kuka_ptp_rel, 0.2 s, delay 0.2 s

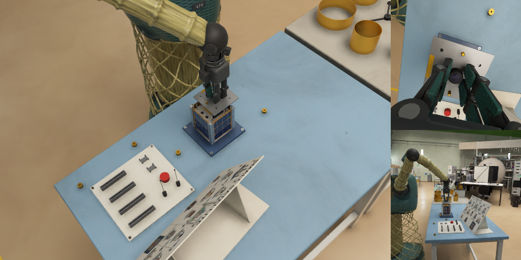R joints 147 33 33 121 -53 -57 -48, 613 -172 1070, 0 1 -100, 98 18 0, 24. Torso joints 636. Base. Camera 1339 -562 2056, -53 22 -82, 49 87 -8

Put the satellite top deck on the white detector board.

PTP_REL {A1 -0.10, A2 -0.06, A3 0.03, A4 -0.11, A5 0.03, A6 -0.02, A7 -0.04}
GRIP(0.0)
